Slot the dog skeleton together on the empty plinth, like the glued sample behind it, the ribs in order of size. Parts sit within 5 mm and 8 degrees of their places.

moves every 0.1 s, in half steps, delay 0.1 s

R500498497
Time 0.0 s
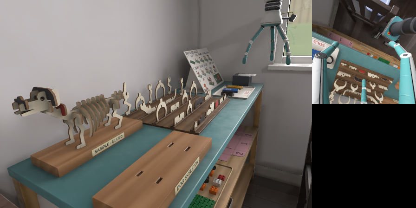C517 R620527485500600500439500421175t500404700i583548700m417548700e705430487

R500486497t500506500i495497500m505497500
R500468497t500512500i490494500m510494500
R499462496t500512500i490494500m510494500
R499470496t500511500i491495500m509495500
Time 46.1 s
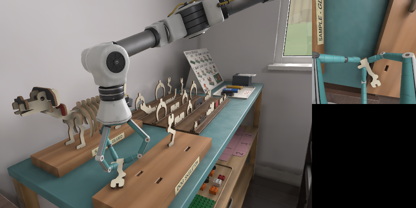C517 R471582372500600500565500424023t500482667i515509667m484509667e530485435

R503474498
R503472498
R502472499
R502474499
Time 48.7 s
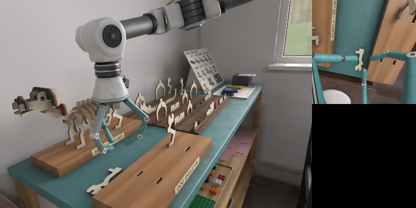C517 R470568371500600499568500427038t500474667i522513667m478513667e529478437

R474524469501472502500
R486524481501482502500
R493514490
hold
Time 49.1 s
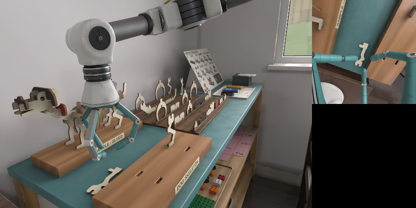C517 R466570366500600500579500439038t500474667i522513667m478513667e527479429

hold
hold
Rt500502500i498498500m502499500
Rt500504500i496497500m504497500
Rt500504500i496497500
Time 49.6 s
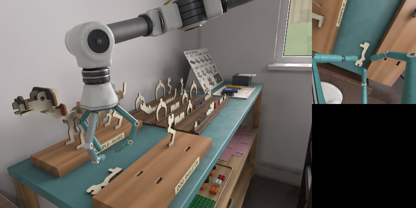C517 R465571366500600500580500440037t500475667i522513667m479513667e527479428

Rt500504500i496498500m504498500
Rt500504500i496498500m503498500
Rt500505498i494496497m506497497
Rt500501500i499499500m501499500
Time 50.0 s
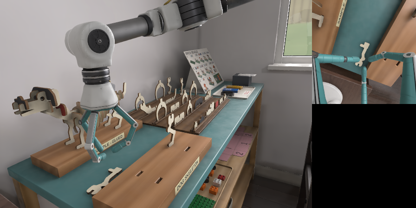C517 R465571366500600500580500440025t500481667i517509667m484510667e527479428

Rt500504499i495497498m505497499
Rt500500502i502501502m498501502
hold
Rt500498501
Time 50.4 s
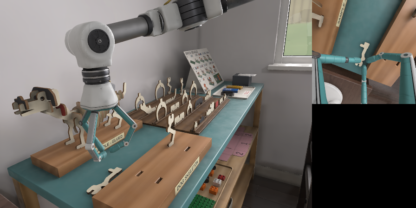C517 R465571366500600500580500440016t500485666i512507666m488507666e527479428

Ri501501500
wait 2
R503524498
R503550498
R503572498
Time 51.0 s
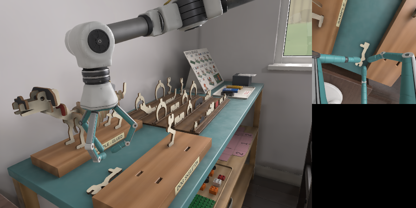C517 R465571366500600500580500440022t500483667i515509667m485509667e527479428

R502574499
R502554499
R502530499
hold
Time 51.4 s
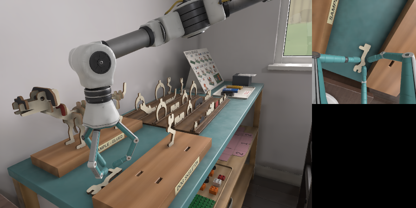C517 R465583366500600500580500440022t500483667i515509667m485509667e528485425

hold
hold
hold
R503508500500502500500
R504518502
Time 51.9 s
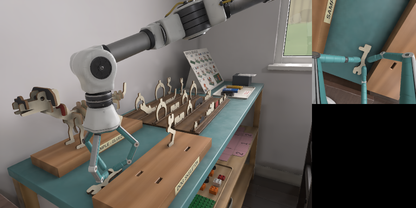C517 R465584366500600500580500440022t500483667i515509667m485509667e528485424

R506524501
R504522499
R503518498
R503514498
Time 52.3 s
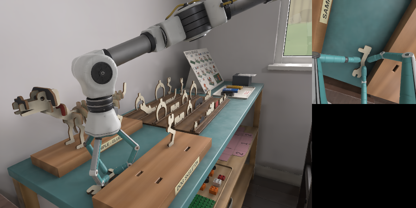C517 R465587366500600500579500439022t500483667i515508667m485509667e529487423

R503512498
R503510498i500503501
hold
R505506496i500504502m500500501
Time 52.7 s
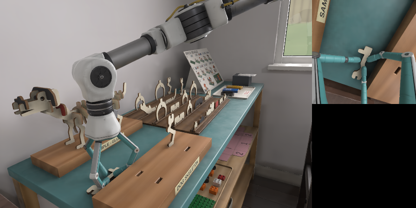C517 R465589367501600500580499439021t500483667i515506666m485509666e529488422

Ri500505502
Rm500500502
Ri500506503
hold
Rt500503500i498503502m501499502
Rt500505500i496500501m504498501
Rt500505500i496499501m504498501
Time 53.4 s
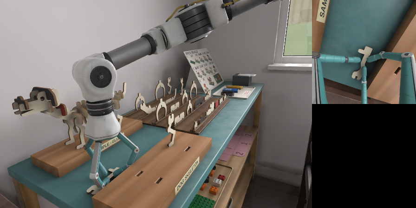C517 R465589367501600499580499440020t500483667i515507667m486508667e529488422

Rt500505500i496499501m504498501
Rt500505500i496500501m503498501
Rt500499500i496500501m503498501
Ri496499501m503498501
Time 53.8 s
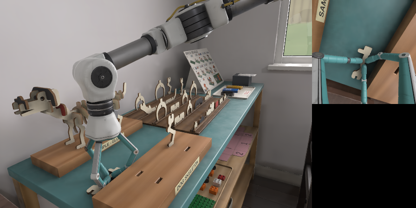C517 R465589366500600499579500439009t500489668i510504666m490506666e529488422

R503506498500500500500t500498500i501501501m503498501
Rm503499501
Rm503499502
Rm503498502
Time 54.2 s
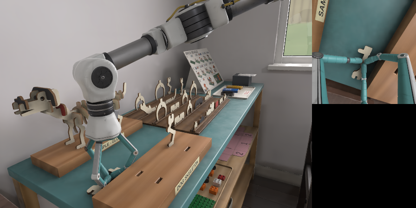C517 R465589366500600499580499439005t500487667i508504666m494503666e529488422

hold
Rt500502499i498500501m500500501
Rt500504497i496499499m501499499
Rt500504498
Rt500503499
Ri497499500
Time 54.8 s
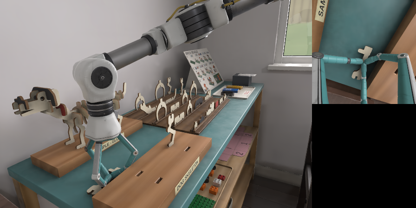C517 R465589366500600499579499439001t500490665i507504665m497501665e529488422

hold
hold
Rm502500500
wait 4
R504498499
R504492499
R504486499
R502478499t500502499i497498499m503499499
R502472499
